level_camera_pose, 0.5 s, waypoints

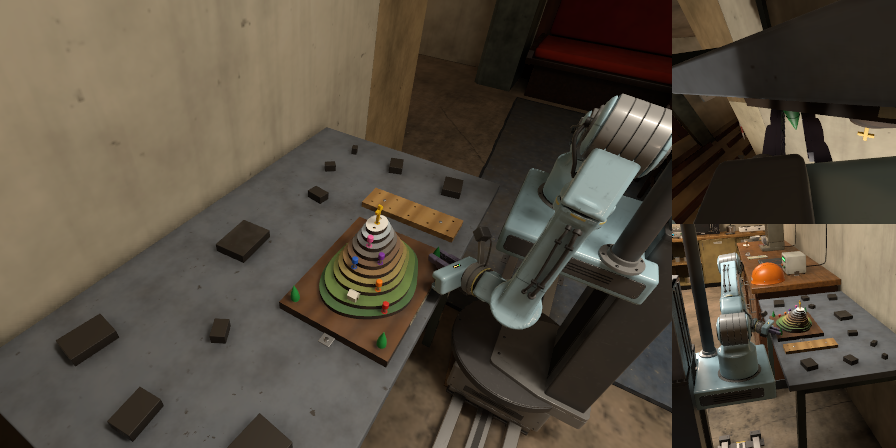R 263 610 636, -48 22 85, -87 0 -50, 17. Base. Camera 1445, 3 64 77, 100 -5 0
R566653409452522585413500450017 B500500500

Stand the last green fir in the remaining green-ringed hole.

R566653409452523585413501450028
